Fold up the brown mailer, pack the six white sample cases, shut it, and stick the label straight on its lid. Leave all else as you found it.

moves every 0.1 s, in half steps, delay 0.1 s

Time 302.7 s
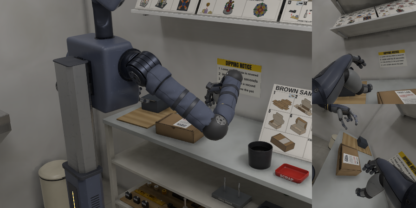C521 R557670686493599516460483590059t515509625i521584625m504584625r487585621l473587610e545649587 L483666732583546531483574435060t515491624i524416625m506416626r490460566l479461560e378656752

L499498498
R498502500
hold
hold
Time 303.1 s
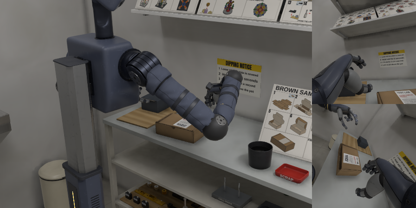C521 R556670685493599516460483590059t515509625i521584625m504584625r487585621l473587610e545650587 L483665731583546531483574435060t515491624i524416625m506416626r490460566l479461560e378657752

hold
hold
hold
hold
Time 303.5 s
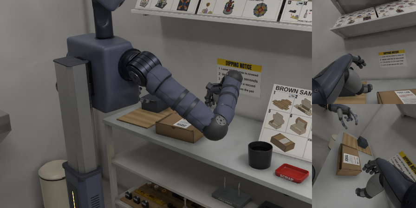C521 R557670685493599516460483590059t515509625i521584625m504584625r487585621l473587610e545650587 L483665731583546531483574435060t515491624i524416625m506416626r490460566l479461560e378657752

hold
hold
hold
hold
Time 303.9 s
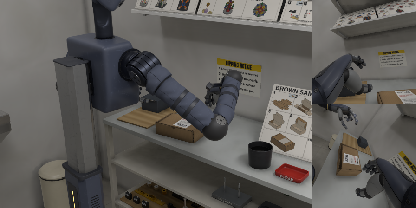C521 R556670685493599516460483590059t515509625i521584625m504584625r487585621l473587610e545650587 L483665731583546531483574435060t515491624i524416625m506416626r490460566l479461560e378657752

done
